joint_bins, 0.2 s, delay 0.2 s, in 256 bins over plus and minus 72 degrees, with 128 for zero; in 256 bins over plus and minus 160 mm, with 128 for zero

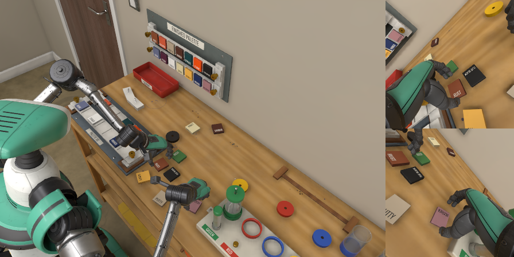R joints 145 101 -123 130 80 -64 16, 451 -324 50, 1 1 -100, 96 29 1, 62, tips 15 8 124, 23 86 125, 6 86 125, -10 40 66, -21 39 59. L joints 130 8 -107 106 74 -71 95, 475 -107 51, -1 0 -100, -99 13 1, 58, tips 15 -10 125, 24 -83 125, 7 -83 125, -10 -40 66, -21 -39 59. Torso joints 160. Base. Camera 64 -754 1042, 46 51 -73, 74 -68 -1

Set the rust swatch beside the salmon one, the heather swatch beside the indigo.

125 128 125 128 124 132 129 165 128 128 128 128 128 128 128 128 128 128 128 128 128 128 128 126 127 124 128 125 131 131 156 128 128 128 128 128 128 128 128 128 128 128 128 128 128 128 129 128 128 128
